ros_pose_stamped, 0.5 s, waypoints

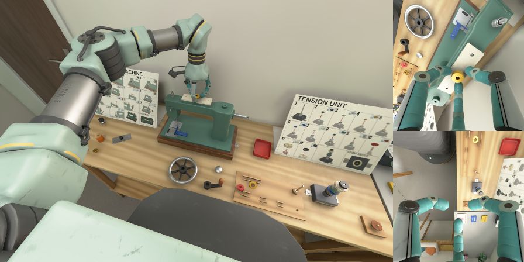R 304 -350 397, 0 0 -100, 86 -51 0, 40, tips 0 -28 133, 24 14 133, -24 14 133. L 610 164 280, 0 1 -100, 46 89 1, 31, tips 0 24 146, 20 -12 146, -20 -12 147. Base. Head 16 51. Camera 100 19 694, 61 17 -77, 27 -96 0
right_pose: {position: {x: 0.3044, y: -0.3497, z: 0.3969}, orientation: {x: 0.869, y: 0.495, z: 0.000, w: 0.001}}
right_gripper: {position: 0.0402}
right_thumb: {thumb_x: 0.0000, thumb_y: -0.0282, thumb_z: 0.1325}
right_index: {index_x: 0.0241, index_y: 0.0141, index_z: 0.1326}
right_middle: {middle_x: -0.0245, middle_y: 0.0140, middle_z: 0.1327}
left_pose: {position: {x: 0.6101, y: 0.1642, z: 0.2795}, orientation: {x: 0.239, y: 0.971, z: 0.003, w: 0.000}}
left_gripper: {position: 0.0310}
left_thumb: {thumb_x: 0.0000, thumb_y: 0.0236, thumb_z: 0.1464}
left_index: {index_x: 0.0202, index_y: -0.0118, index_z: 0.1463}
left_middle: {middle_x: -0.0203, middle_y: -0.0117, middle_z: 0.1465}
base: {forward: 0.0000, left: 0.0000, turn_left: 0.000}
head: {pan: 0.276, tilt: 0.883}

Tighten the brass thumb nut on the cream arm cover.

right_pose: {position: {x: 0.3044, y: -0.3498, z: 0.3968}, orientation: {x: 0.869, y: 0.495, z: 0.000, w: 0.002}}
right_gripper: {position: 0.0403}
right_thumb: {thumb_x: 0.0000, thumb_y: -0.0281, thumb_z: 0.1326}
right_index: {index_x: 0.0243, index_y: 0.0139, index_z: 0.1327}
right_middle: {middle_x: -0.0248, middle_y: 0.0139, middle_z: 0.1321}
left_pose: {position: {x: 0.6102, y: 0.1642, z: 0.2794}, orientation: {x: -0.393, y: 0.919, z: 0.003, w: -0.002}}
left_gripper: {position: 0.0258}
left_thumb: {thumb_x: 0.0000, thumb_y: 0.0196, thumb_z: 0.1464}
left_index: {index_x: 0.0172, index_y: -0.0098, index_z: 0.1463}
left_middle: {middle_x: -0.0173, middle_y: -0.0097, middle_z: 0.1465}
